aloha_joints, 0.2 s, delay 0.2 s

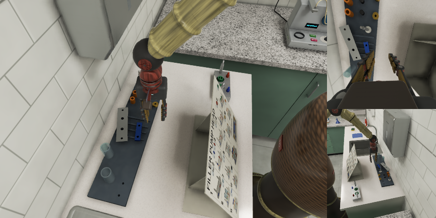R joints -7 32 29 79 -1 40 83, 663 79 144, -1 -1 -100, -97 -26 1, 47. Torso joints 431. Base. Camera 480 479 779, 21 -56 -81, -94 -33 -1
[-0.125, 0.562, 0.501, 1.378, -0.009, 0.705, 1.445, 0.36, 0.431, 0.000, 0.000, 0.000]

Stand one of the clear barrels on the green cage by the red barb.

[-0.262, 0.706, 0.431, 1.206, -0.002, 0.797, 1.586, 0.36, 0.431, 0.000, 0.000, 0.000]
